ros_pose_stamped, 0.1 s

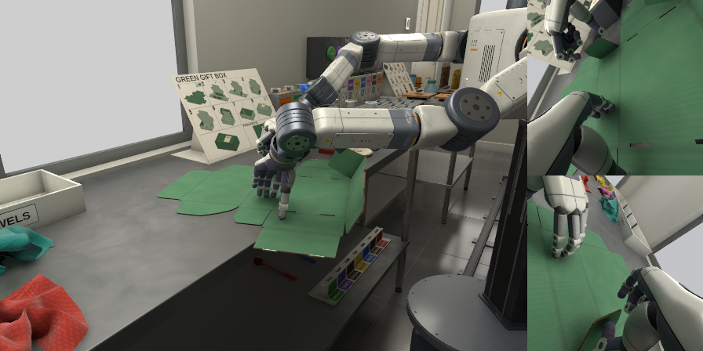R 706 113 60, 28 -2 -96, 84 49 24, 25, tips 20 20 105, 16 75 107, 6 44 74, -10 40 66, -21 39 59. L 700 311 14, 16 1 -99, -18 98 -2, 96, tips 15 13 122, 21 -106 124, 4 -107 125, -12 -107 122, -28 -105 102. Base. Camera 712 1080 348, 2 -94 -33, -100 -1 -2
right_pose: {position: {x: 0.7064, y: 0.1130, z: 0.0597}, orientation: {x: 0.501, y: 0.854, z: 0.065, w: 0.127}}
right_gripper: {position: 0.0247}
right_thumb: {thumb_x: 0.0200, thumb_y: 0.0197, thumb_z: 0.1055}
right_index: {index_x: 0.0163, index_y: 0.0751, index_z: 0.1072}
right_middle: {middle_x: 0.0059, middle_y: 0.0436, middle_z: 0.0744}
right_ring: {ring_x: -0.0099, ring_y: 0.0403, ring_z: 0.0658}
right_little: {little_x: -0.0213, little_y: 0.0391, little_z: 0.0594}
left_pose: {position: {x: 0.7003, y: 0.3107, z: 0.0144}, orientation: {x: -0.092, y: 0.993, z: -0.003, w: 0.078}}
left_gripper: {position: 0.0960}
left_thumb: {thumb_x: 0.0152, thumb_y: 0.0128, thumb_z: 0.1221}
left_index: {index_x: 0.0211, index_y: -0.1056, index_z: 0.1239}
left_middle: {middle_x: 0.0041, middle_y: -0.1070, middle_z: 0.1251}
left_ring: {ring_x: -0.0125, ring_y: -0.1069, ring_z: 0.1216}
left_little: {little_x: -0.0280, little_y: -0.1047, little_z: 0.1020}
base: {forward: 0.0000, left: 0.0000, turn_left: 0.000}

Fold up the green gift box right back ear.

right_pose: {position: {x: 0.7149, y: 0.1366, z: 0.0429}, orientation: {x: 0.501, y: 0.849, z: 0.093, w: 0.141}}
right_gripper: {position: 0.0252}
right_thumb: {thumb_x: 0.0170, thumb_y: 0.0187, thumb_z: 0.1065}
right_index: {index_x: 0.0161, index_y: 0.0752, index_z: 0.1072}
right_middle: {middle_x: 0.0059, middle_y: 0.0441, middle_z: 0.0742}
right_ring: {ring_x: -0.0102, ring_y: 0.0401, ring_z: 0.0666}
right_little: {little_x: -0.0206, little_y: 0.0391, little_z: 0.0593}
left_pose: {position: {x: 0.6997, y: 0.3095, z: 0.0018}, orientation: {x: -0.091, y: 0.993, z: -0.001, w: 0.071}}
left_gripper: {position: 0.0892}
left_thumb: {thumb_x: 0.0176, thumb_y: 0.0074, thumb_z: 0.1232}
left_index: {index_x: 0.0217, index_y: -0.1058, index_z: 0.1239}
left_middle: {middle_x: 0.0050, middle_y: -0.1074, middle_z: 0.1258}
left_ring: {ring_x: -0.0124, ring_y: -0.1065, ring_z: 0.1215}
left_little: {little_x: -0.0283, little_y: -0.1043, little_z: 0.1028}
base: {forward: 0.0000, left: 0.0001, turn_left: 0.001}
